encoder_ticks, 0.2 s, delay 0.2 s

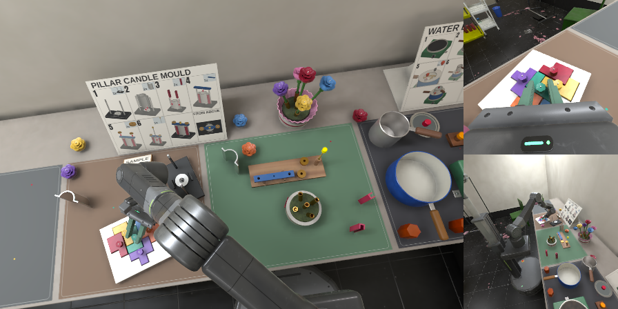R joints -43 70 52 53 81 58, 410 513 845, -66 46 -59, 58 82 0, 27. Torso joints 478. Base. Camera 276 182 1775, 36 -1 -93, -14 -99 -4
1560,2844,2634,2655,2964,2704,27,478,0,0,2048

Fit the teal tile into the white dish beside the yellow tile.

1571,2794,2641,2644,2994,2731,45,478,0,0,2048
